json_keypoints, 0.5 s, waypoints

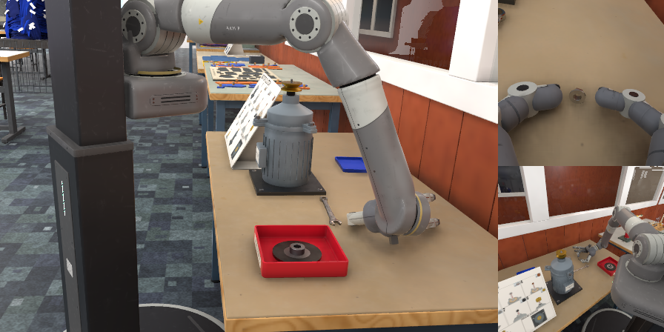R 508 -333 17, 62 66 -42, 77 -61 19, 33, tips 0 -31 158, 30 124 157, 0 25 160, -30 124 157. Base. Camera -400 -1036 488, 55 78 -31, 82 -57 4
{"arm": {"points": [433.2, -412.5, 67.2, 487.7, -317.4, 11.7, 528.6, -349.6, 22.0], "thumb": [0.0, -31.3, 157.9], "index": [30.3, 124.3, 157.0], "middle": [0.0, 25.0, 160.3], "ring": [-30.3, 124.3, 156.8]}, "base": [0.0, 0.0, 0.000]}

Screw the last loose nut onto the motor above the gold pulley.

{"arm": {"points": [433.2, -407.8, 93.1, 488.8, -316.3, 32.9, 528.8, -348.5, 43.9], "thumb": [0.0, -29.3, 158.9], "index": [30.3, 124.5, 156.8], "middle": [0.0, 27.0, 160.2], "ring": [-30.3, 124.4, 156.7]}, "base": [0.1, 0.0, 0.000]}
